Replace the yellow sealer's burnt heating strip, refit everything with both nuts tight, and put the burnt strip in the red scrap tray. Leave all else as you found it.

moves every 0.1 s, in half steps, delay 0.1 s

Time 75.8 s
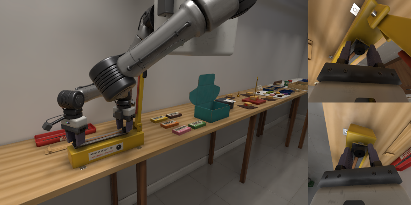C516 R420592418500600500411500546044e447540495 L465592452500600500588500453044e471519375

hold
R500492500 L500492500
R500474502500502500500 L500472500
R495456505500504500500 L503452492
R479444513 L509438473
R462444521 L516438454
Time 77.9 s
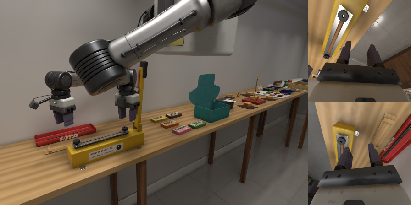C516 R406575427500600500412500548044e439532501 L471572435500600500588500453044e468510355

done
